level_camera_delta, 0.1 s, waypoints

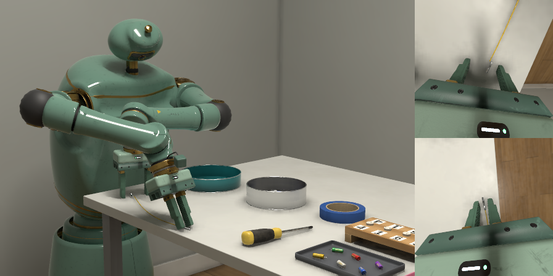R -58 509 1573, 34 88 -32, -69 0 -72, 18. L -204 512 1858, -3 100 6, -90 0 -43, 60. Camera 524, 0 19 98, 100 1 0

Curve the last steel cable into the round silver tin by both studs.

R499502500501501500499 L500502499501499499499
